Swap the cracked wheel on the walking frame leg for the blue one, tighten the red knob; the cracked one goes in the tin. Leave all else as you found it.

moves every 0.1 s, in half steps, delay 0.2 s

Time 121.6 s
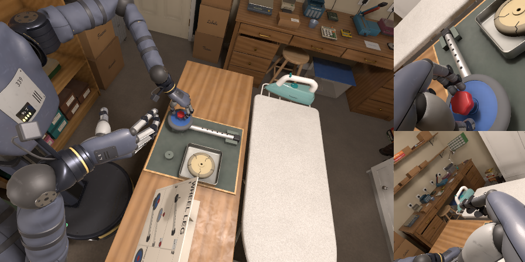C556 R475600327506527596600493496096t515488623i521606624m504606625r487607622l472604602e428662252 L506694402500600500401500516044t515483624i523424625m506423626r490460566l479461559e443611468

L503502500502398501500
L501502498502400501500e551522431
L501500498502400501500
L500500500502400501500
L498502499500400503500e530528435
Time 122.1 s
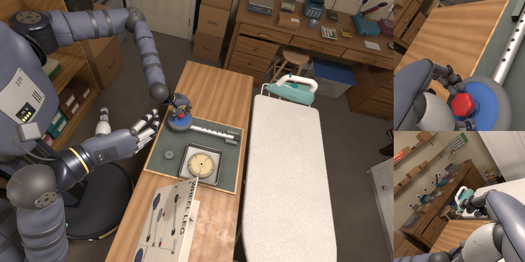C556 R475600327506527596600493496096t515488623i521606624m504606625r487607622l472604602e428662252 L507694402501600499430500428044t515483624i523424625m506423626r490460566l479461559e456618453

L498502499500416503500
L498500499500456503500
hold
L499500502500498500500
hold
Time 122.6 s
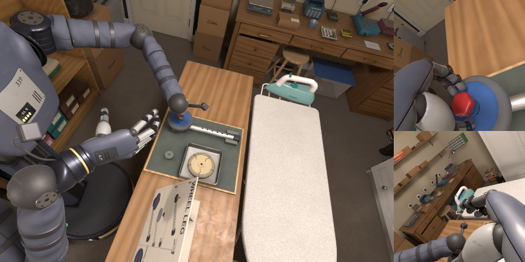C556 R476600327506527596600494496096t515488623i521606624m504606625r487607622l472604602e428662252 L507694402500600500500500400044t515483624i523424625m506423626r490460566l479461559e463624439

L500500500
L501500498500502500500t500494500i500506500m500507500
L500500500500504500500t500493500
L500500500500504500500t501486498i500506499m500507498r500500499l500500499
L502500501500504500500t500497500i500503500m500500499r500500501l500500501
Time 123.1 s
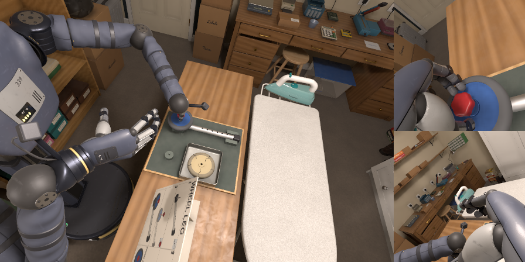C556 R475600327506527596600493496096t515488623i521606624m504606625r487607622l472604602e428662252 L507694402500600500501500400044t515482624i523424625m506424626r490460566l479461559e463624439

L500498500500522500500t501493499i500504500m500505499r499500500l500499500
L500498500500562500500t502477493i499512497m500514496r500499498l500499498e488480533
L498500499500594500500t504462484i498519494m499521492r500500497
L497500500498606499500t504460482i498520493m499521491r500500497l501500497e467470565
L497500500498608499500t504459481i497521493m500522491r500500497
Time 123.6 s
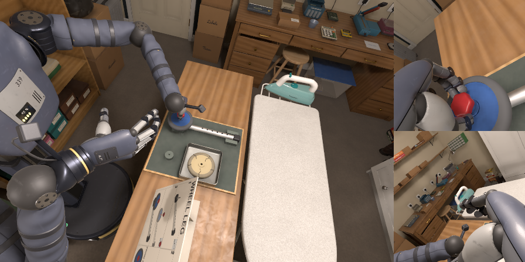C556 R476600327506527596600494496096t515488623i521606624m504606625r487607622l472604602e428662252 L508694402500600500476500403030t515475624i524431625m506430625r490460565l479460559e462622442

L497500500500608500500r500500497l500500498e450468575
L499500502500608500500t503461482m500522491r500500497l500500498
L497500500499608502500t502464485i497519494m499521492r500500497l500500498
L497500500497602500500t502467487i498517495m499519493l500499498e451474551
L496502502497590500500t501470489i498516496m499517494r500499497l500499498
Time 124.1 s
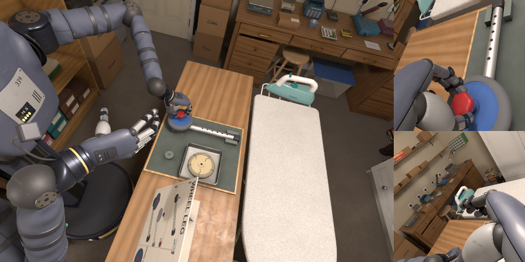C556 R475600327506527596600493496096t515488623i521606624m504606625r487607622l472604602e428662252 L507694402500600501404500471028t516474624i524432625m507431625r490460560l479460555e450614461

L496502502499580502500t501472490i498514496m499516494l500499498
L497502500499568502500t501474491l500499498
L499502502497550500500t501476492i498513496m500515495r499499499e509462491
Re498500499 L499502502497538500500
L499500502499534502500t501474491r500498499
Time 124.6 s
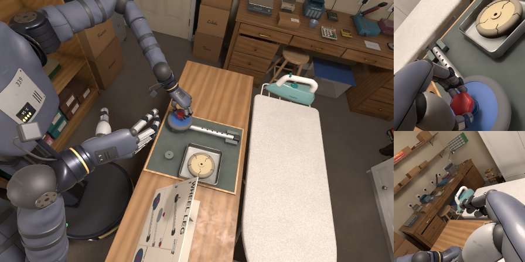C556 R476600327506527596600494496096t515488623i521606624m504606625r487607622l472604602e428662252 L507694402500600501414499551028t515474624i524431625m506430625r490459557l478459552e442607469

L500500503502534501500t502471490i498514496m500517494e502496497
L502500501500534500500t502469488i498516495m500518493
L500500503500540500500t502468487e489550515
L500502503500550500500
L500500503500558500500t501468488
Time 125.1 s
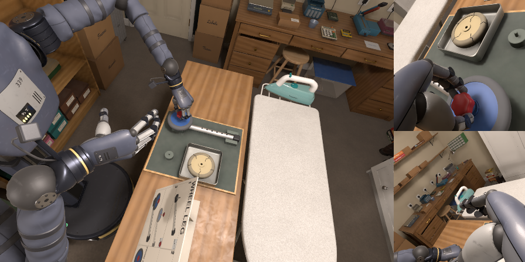C556 R475600327506527596600494496096t515488623i521606624m504606625r487607622l472604602e428662252 L506694402500600500437500577028t516475624i524432625m506431625r490457556l478458551e443603468

L500500503500562500500t501469488
L502502501500578500500
L502500501500596500500t501470489i497514496m499517494
L503500502500606500500t501471490m499516494e563522427
L503502502500608500500t501472490
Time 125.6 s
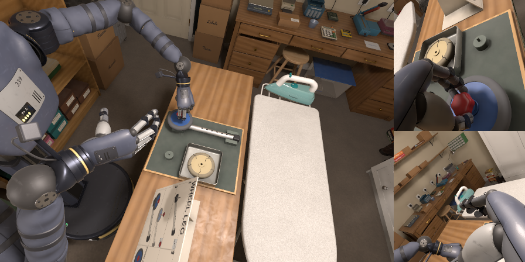C556 R475600327506527596600493496096t515488623i521606624m504606625r487607622l472604602e428662252 L507694403500600500490500600028t515474624i524432625m506431625r490457556l478458551e446616465

L504500501501608498500i498514496
L504500501503610500500e557504401
L504502501503610500500
L504500501503608500500t501470489i498515496m500517494
L503500500504608498500e528486431
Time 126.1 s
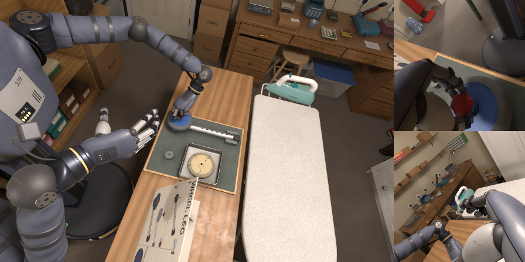C556 R475600327506527596600493496096t515488623i521606624m504606625r487607622l472604602e427662252 L507694403500600499580501560028t515474624i523431625m505431625r490457556l478458551e461621443

L504500498504606498500
L503500500503572500500
L503500500503530500500
Lt501471490m500516494
hold
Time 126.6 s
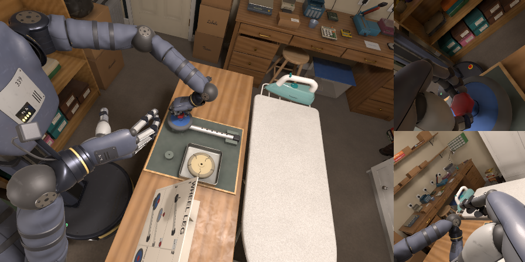C556 R475600327506527596600493496096t515488623i521606624m504606625r487607622l472604602e428662252 L507694402499600499597500477028t515474624i524431625m505431625r490457556l478458551e468619428

hold
L502500501501496498500t500477493i499512497m500513496
L502500501501486498500t500491498i499505499m500505499
L502500501500450500500t500501500i500499500m500499500
L500502500498412499500t501502500i500498500m500498500e491508533
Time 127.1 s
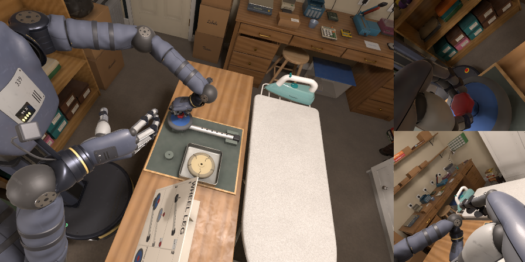C556 R475600327506527596600493496096t515488623i521606624m504606625r487607622l472604602e428662252 L507694403500600500596500471028t515474624i524431625m505430626r490457556l478458551e468619428

L499502502501394498500t501503500i500497500m500498500
L499500502500392500500t501504500i499496500m500497500
L499500502498392499500t501507500i499493500m500494499r500501502l500501501e461500588
L499500502498392499500t500505500m501496499r500502506l501502505
L496498502498392499500i500498500m501499500r500501505l500501504
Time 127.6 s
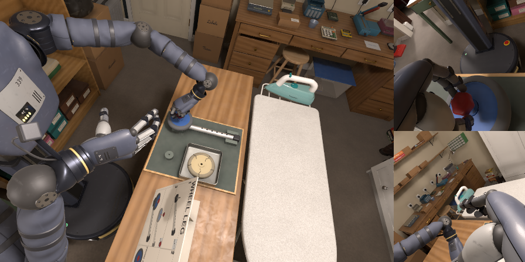C556 R475600327506527596600494496096t515488623i521606624m504606625r487607622l472604602e428662252 L507694403500600501593500538035t515477624i524428625m505427626r490457556l478458551e464621439

L494498501500392500500r500501503l500501503e433484592
L497498500500392500500m500501500r500502503l501502503
L498498499498396499500r500502503e444472563
L497500498498414499500r500501503l501501502
L497500498500434497500l500500501
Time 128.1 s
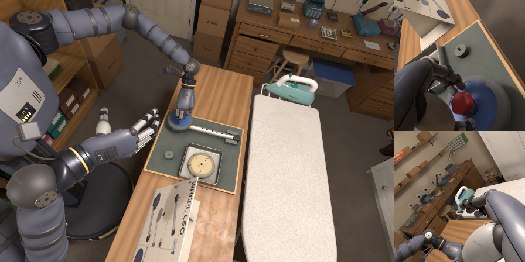C556 R475600327506527596600493496096t515488623i521606624m504606625r487607622l472604602e428662252 L507694403499600501504499600045t515483624i523423625m506424626r490460562l478461556e448618463

L500500497500444497500r500499502e492458511
L501500498498448499500l500499501
L500498497500454500500
L497500498500458500500l500499501e502470497
L498500499500460500500
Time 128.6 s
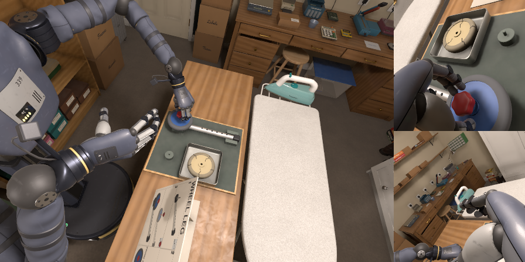C556 R475600327506527596600493496096t515488623i521606624m504606625r487607622l472604602e428662252 L507694403500600500442500582045t515483624i523423625m506424625r491460565l479462558e442607469

L500500500499462502500
L500498500500460500500
L500500500502450501500
L501500498500434500500
L503500500501422498500
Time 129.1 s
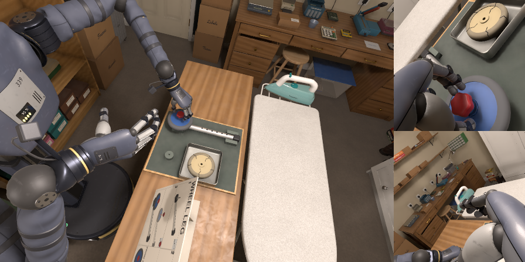C556 R475600327506527596600494496096t515488623i521606624m504606625r487607622l472604602e428662252 L506694402500600500416500554045t515483624i523423625m506424625r491460566l479461559e442606469

L504500498501410498500
L502500497500400500500e548526451
L501500498500394500500
L503500500502392501500e561524423
L501502498502392501500
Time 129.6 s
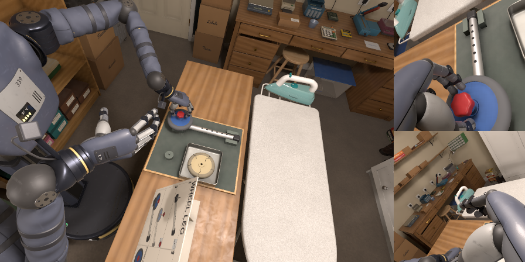C556 R475600327506527596600493496096t515488623i521606624m504606625r487607622l472604602e428662252 L507694402500600499402500479045t515483624i523423625m506424625r491460566l479461559e447615464

L501500498502392501500e549528419
L500502500502392504500
L500500500500394503500
L498500499502428501500e519518454
L498500499502474501500
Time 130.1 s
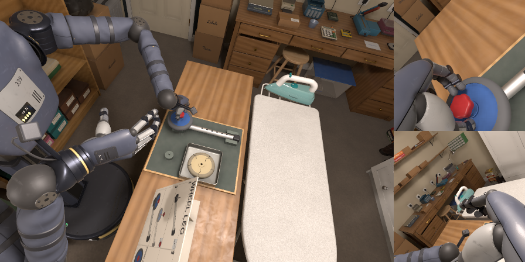C556 R475600327506527596600494496096t515488623i521606624m504606625r487607622l472604602e427662252 L508694402501600499459500409045t515483624i523423625m506424625r491460566l479461559e460623445

hold
hold
L500500500500502500500t500498500i500503500m500503500
L501500498500504500500t500489500i500511500m500511500
L500500500500506500500t500498500i500503500m500502500
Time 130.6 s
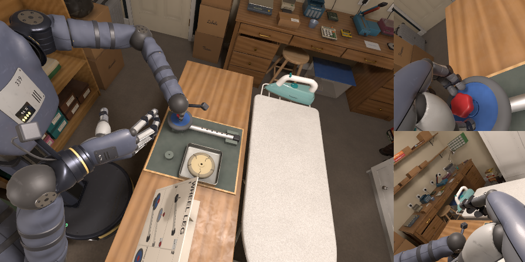C556 R475600327506527596600493496096t515488623i521606624m504606625r487607622l472604602e427662252 L507694402500600500500500400045t515483624i523423625m506424625r491460566l479461559e463625439

L500500500500512500500t501489498i500504499m500504498r499500499l500500499
L500500500500550500500t502476493i499509497m500511495r500500497l500500497
L498500499500588500500t504462485i498518495m499518493r500500497
L497500500500604500500t504463483i498518494m499520492r500500497l501499497e470468565
L499500502500608500500t503461482i498520493m500522491r500500497l501499498
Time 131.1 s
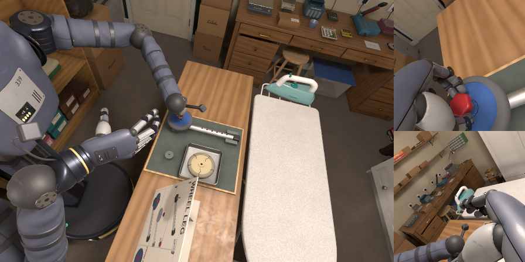C556 R475600327506527596600494496096t515488623i521606624m504606625r487607622l472604602e427662252 L508694402500600500489500401031t516475624i523430625m506429625r490460565l479461559e462624442

L498500503499608502500t502462483r500500497l501499498e451468578
L498500503497606500500i498520494r500500497l500500498
L499500502498606499500m499522492r500500497l500500498e441476568
L500500503498606499500t501463484i497518495m499520493l500500498
L499500504498594499500t501465486i497516495m499519493r500499498l500499498e464466536
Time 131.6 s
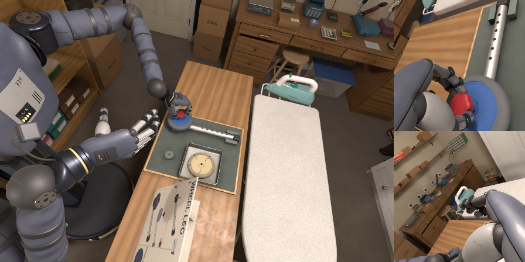C556 R475600327506527596600493496096t515488623i521606624m504606625r487607622l472604602e428662252 L507694402499600500410499456027t517473624i524432624m507430624r490460560l479460555e450616461

L499502504498580499500t500468487i498514495m499517493
L500502503499572502500t500471489i498513496m500516494l500499499
Re500498500 L500500503499556502500t499473490i498512496r499499499l500499499e506460495
L500500503498540499500t499474491i498512497m500515495
L502500504500534500500t498478493i499510498m500513496r499499499
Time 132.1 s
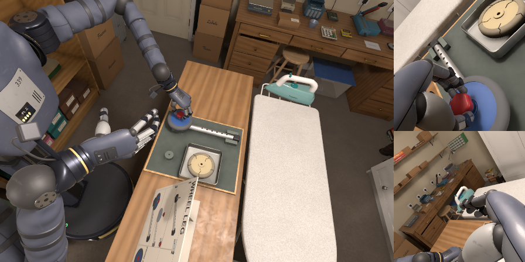C556 R475600327506527596600493496096t515488623i521606624m504606625r487607622l472604602e428662252 L506694402500600501413499549028t517473624i524432625m506430625r491459557l478459552e442608469

L502500504500534500500t499475491i498511497m500514495r500498499
L503502502500534500500t499473490i498513496m500515494e498514503
L503502502500536500500t500471489i498513496m499516494
Re498500499 L503500502499548502500t500468487i498514495m499517493e489562512
L503500502499558502500t500466486i498515495m500518493e491570506
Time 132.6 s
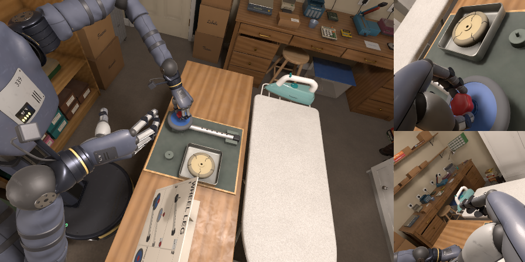C556 R475600327506527596600493496096t515488623i521606624m504606625r487607622l472604602e428662252 L506694402500600501433500574028t517474624i524432625m506430625r490457556l478458551e444603467

L505500504500560500500m500518493e503564492
L503500502500572500500t500465486m500519493
L503500502500592500500
L504502501499604502500
L504502501499608502500t500468487m499518493
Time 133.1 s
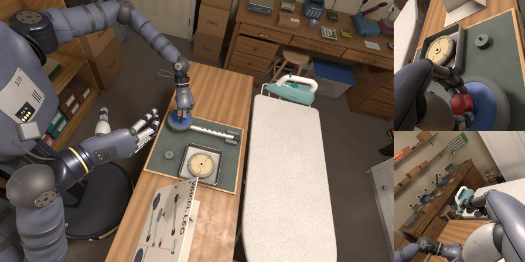C556 R475600327506527596600493496096t515488623i521606624m504606625r487607622l472604602e427661252 L506694403500600501485499599028t516474624i524432625m506430625r490457556l478458551e444618467

L504500501502608501500t500470488i498513496m499517493e568508406
L504500501502608501500
L504500498502610501500t500471490m500517494e551494403
L501500498502610501500
L501500498502608501500t499472490i498512497m500516494e530486425
